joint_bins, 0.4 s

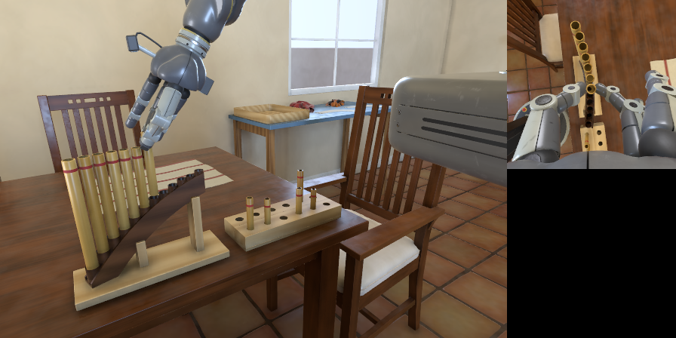R joints 8 46 56 111 -33 26 45, 465 442 281, -2 52 -85, 100 5 1, 11, tips 0 -20 175, 30 100 174, 0 15 178, -30 95 176. Torso joints 866. Camera -145 426 402, 90 -28 -32, -31 -95 -3

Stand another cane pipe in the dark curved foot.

122 134 119 129 127 118 130 0 128 128 128 128 128 128 128 128 128 128 128 128 128
